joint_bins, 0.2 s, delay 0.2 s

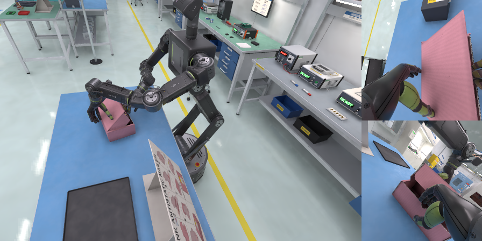R joints 30 26 -69 124 -8 -66 53, 402 35 86, 35 20 -92, 79 46 40, 40, tips 15 19 124, 21 74 126, 4 75 125, -13 75 122, -27 77 109. L joints 70 12 -65 57 63 -87 -10, 566 80 106, -30 36 -88, -57 67 47, 96, tips 14 12 122, 22 -105 124, 4 -106 125, -13 -106 122, -28 -103 103. Torso joints 450. Base. Camera 556 962 855, -35 -65 -67, -91 41 8

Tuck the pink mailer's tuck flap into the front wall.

128 128 128 128 128 129 128 106 128 128 128 128 128 128 128 128 128 128 128 128 128 128 128 122 135 131 141 125 134 140 255 128 128 128 128 128 128 128 128 128 128 128 128 128 128 128 128 128 128 128
